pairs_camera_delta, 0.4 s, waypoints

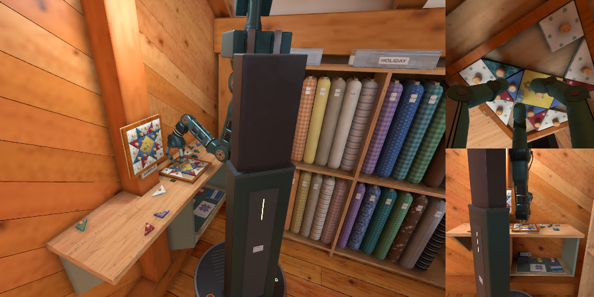R -254 66 1202, -1 91 42, 99 -4 11, 34, tips 0 -26 153, 22 13 152, -22 13 152. Base. Camera 635, 1 -91 -42

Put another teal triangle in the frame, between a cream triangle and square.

position x=+55 y=-56 z=+122 rotation rx=-0.2 ry=+15.0 rz=+6.8 grip=+1 thumb thumb_x=+0 thumb_y=+0 thumb_z=+0 index index_x=+0 index_y=+0 index_z=+0 middle middle_x=-1 middle_y=+0 middle_z=+0 | base forward=+0 left=+0 turn_left=+0.0
